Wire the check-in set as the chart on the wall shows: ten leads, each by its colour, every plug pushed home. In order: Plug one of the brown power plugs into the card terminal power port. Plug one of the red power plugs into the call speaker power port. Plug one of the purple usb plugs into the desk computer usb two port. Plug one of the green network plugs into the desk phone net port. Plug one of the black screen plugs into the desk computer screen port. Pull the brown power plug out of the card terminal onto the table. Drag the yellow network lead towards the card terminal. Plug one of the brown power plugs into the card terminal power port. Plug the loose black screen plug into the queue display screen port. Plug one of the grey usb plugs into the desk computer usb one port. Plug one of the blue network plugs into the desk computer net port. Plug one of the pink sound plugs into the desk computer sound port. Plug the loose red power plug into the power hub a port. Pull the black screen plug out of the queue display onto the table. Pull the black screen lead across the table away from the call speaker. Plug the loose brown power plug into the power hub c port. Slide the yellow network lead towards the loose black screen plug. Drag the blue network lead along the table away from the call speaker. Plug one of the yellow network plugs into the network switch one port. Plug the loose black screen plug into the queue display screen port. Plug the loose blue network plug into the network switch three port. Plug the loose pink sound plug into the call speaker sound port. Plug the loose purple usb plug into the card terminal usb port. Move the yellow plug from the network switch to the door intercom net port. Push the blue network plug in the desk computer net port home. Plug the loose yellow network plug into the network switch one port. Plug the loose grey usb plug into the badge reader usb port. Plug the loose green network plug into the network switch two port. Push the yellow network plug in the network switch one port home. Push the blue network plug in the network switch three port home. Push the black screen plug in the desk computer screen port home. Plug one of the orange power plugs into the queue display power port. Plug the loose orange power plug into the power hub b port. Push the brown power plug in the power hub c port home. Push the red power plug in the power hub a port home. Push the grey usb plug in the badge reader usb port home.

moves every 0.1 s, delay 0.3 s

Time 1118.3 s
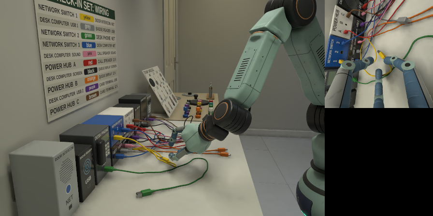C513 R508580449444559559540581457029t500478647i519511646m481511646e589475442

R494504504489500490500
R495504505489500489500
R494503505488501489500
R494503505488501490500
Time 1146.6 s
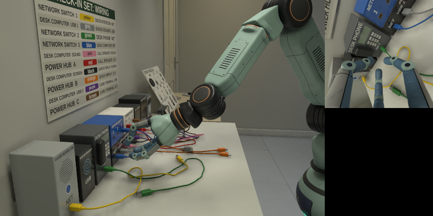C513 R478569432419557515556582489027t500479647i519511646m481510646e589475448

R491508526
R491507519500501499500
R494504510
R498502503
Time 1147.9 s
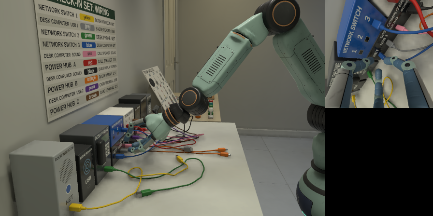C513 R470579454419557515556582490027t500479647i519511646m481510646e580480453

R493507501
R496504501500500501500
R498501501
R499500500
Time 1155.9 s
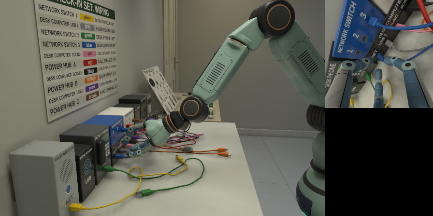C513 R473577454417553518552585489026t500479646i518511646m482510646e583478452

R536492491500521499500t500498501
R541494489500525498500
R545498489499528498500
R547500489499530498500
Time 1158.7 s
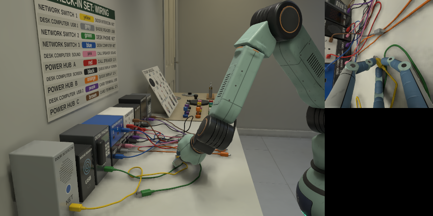C513 R513590457470559575522581446014t500486646i514505646m487507647e577484437

R499505501t500504497i492500497m508499497
R499505501t500508495i487498495m513496494
Rt500506497i490500498m509498497
Rt500507497i490500497m510498496
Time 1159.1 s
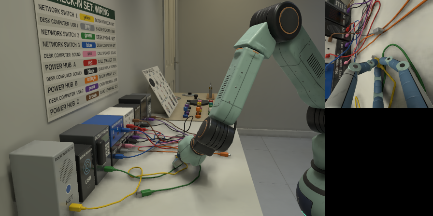C513 R514591457470559575522581446010t500489647i513502646m487504646e577485437

Rt500508497i489500496
Rt500509496i488499495m512497495
Rt500510495i487499494m513497493
Ri486498494m514496493
Rt500511494i485497493m515496492
Rt500512494i484497492m516495492
Rt500513494i483496491m517495491
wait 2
R500500500
R499495499
R498484499
R497474497501500499500t500511494i482495491m518493490
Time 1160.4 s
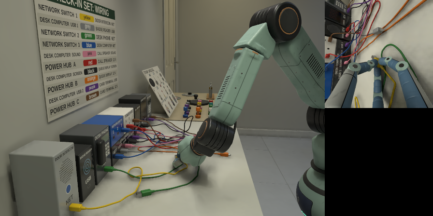C513 R514591457470558575522581446007t500489646i512501645m488503646e577485437

R492469495505497497500
R487471493509494493500
R483477492515490488500
R482483492520487485500
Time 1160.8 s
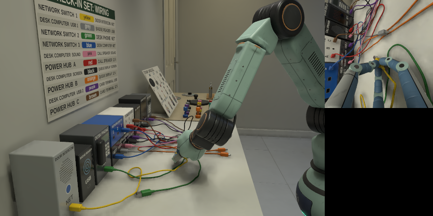C513 R512583456470558576524581447005t500494645i512503646m489505647e581481438

R481489492523485484500
R481492493523485483500
R481495494523486483500
R481496495523485483500
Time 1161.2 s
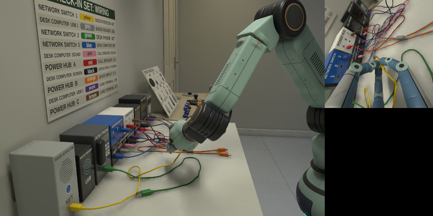C513 R505573453467545583546584473005t500494645i512503646m489505647e577485434

R481498496523485484500
R481499497522485484500
R480500498522485484500
R480500499522485484500
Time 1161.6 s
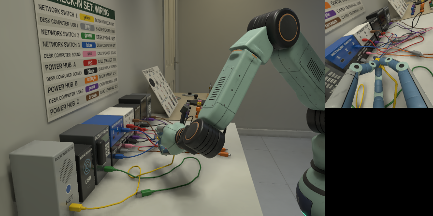C513 R495570450456523587571569518005t500494645i512503646m489505647e572492429

R480502499522485484500
R479502500521486484500
R480502501519487486500
R482501502516489488500
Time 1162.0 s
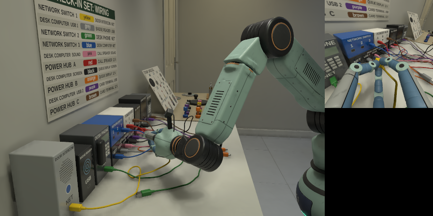C513 R487569449443509582577542549005t500494645i512503646m489505647e568496429

R483502503513491490500
R483502502511492492500
R482501503507495495500
R483501503
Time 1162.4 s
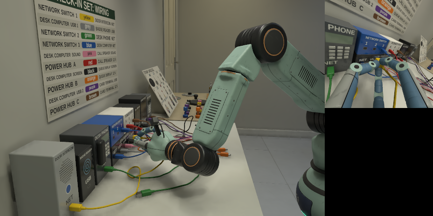C513 R478570450431501572572510569005t500494645i512503646m489505647e565499431

R489500501
hold
hold
hold
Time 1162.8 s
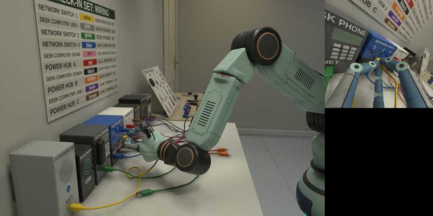C513 R471570451427500568568499573005t500494645i512503646m489505647e563501432

R499500499499499503500
R497499497499498506500t500508495i482493489m517491489
R496499497499498506500
R496500499499498504500
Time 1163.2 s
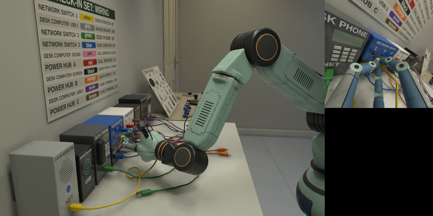C513 R470570451427500568568500573005t500494645i512503646m489505647e563501432

R496501501500499502500
R497501503
R497502503
R497502503
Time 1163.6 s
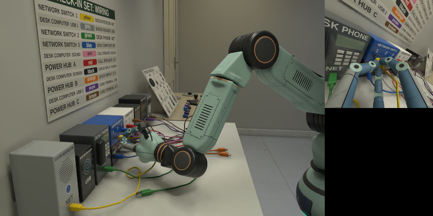C513 R469570450425495566566506575005t500494644i512502646m489505647e561503432

R498501502
R498500501
R498500500
R498500500
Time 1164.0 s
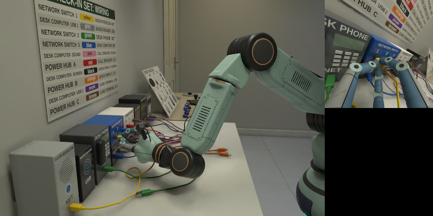C513 R467570451425495566566506575005t500494644i512502646m489505647e561504433

R498500501
hold
hold
Rt500510494i479492488m520489487
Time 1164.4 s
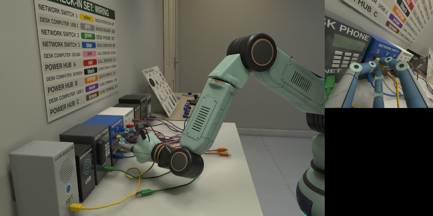C513 R467570451425495566566506575005t500494644i512502646m489505647e561504433

R498500501t500515491i474489482m526486481
R497500501t500515490i473489481m526486480
R496500501
R495500501m526486480
R493500502t500514492
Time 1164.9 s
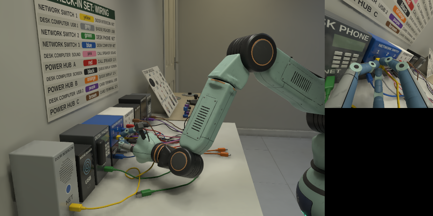C513 R467570451425495566566506575004t500495644i512502646m489505646e560504433

R492500503
R493500502
R492500503
R491500503
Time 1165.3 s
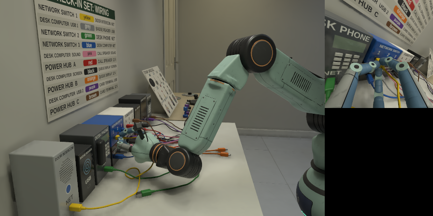C513 R465570451425495566566506575003t500496643i512503646m489506646e560505433

R491500504t500511493i472489480m525484481
R491500504
Rt500511492i473489481m526485481
hold
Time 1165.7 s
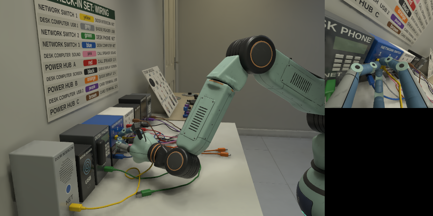C513 R464570451425495566566506575002t500498642i512502646m489506646e560506433

R499500503
R501500502
R501500502
hold
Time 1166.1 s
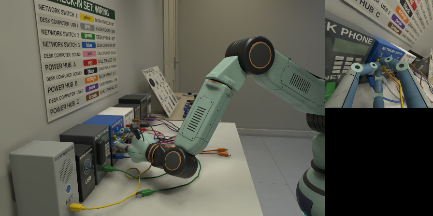C513 R463570451425495566566506575001t500498642i511502645m489505646e559506433

hold
Rt500506496i485495492m514493492
R501500501t500501500i499500500m501500500
Rt500498500i502501500m498501500
Rt500496500i503502500m497502500
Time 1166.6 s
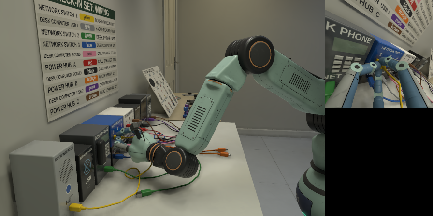C513 R463570451425495566565506575002t500497642i512501645m489504646e560506433

Rt500487501i508507499m492506499
R500500501t500483503i508509500m492507500
Rt500485503i505507500m495505500
Rt500493502i501504501
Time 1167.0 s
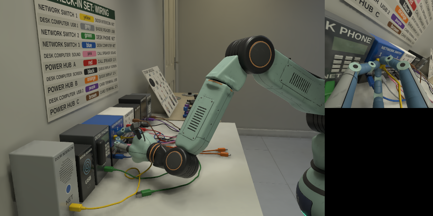C513 R464570452425495566566506575012t500491643i516503646m485506646e560505433

hold
R501500500t500500501i499501501
R503500499
R504500498m500500501
R506500497
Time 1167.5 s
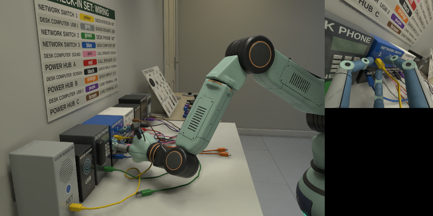C513 R464570452425495566566506575030t500477646i520511646m480511646e560505433

R509500495
R510501491
R511502486
R514497486499499499500
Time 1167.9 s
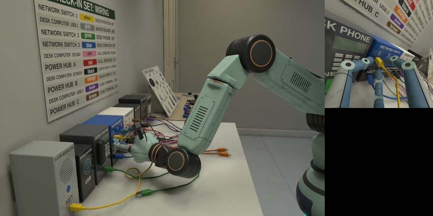C513 R466570451425495566565506575030t500478646i520511647m480511647e561504433

R517488491499496496500
R520482495498492491500
R519483497496488486500
R519484497495483483500
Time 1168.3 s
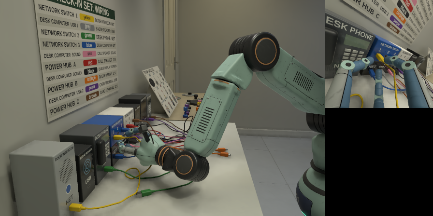C513 R472569445424496564564506576030t500478646i520511647m480511647e564499431

R521485498495480480500
R522486500495480480500
R523487501496479480500
R523489504497479481500
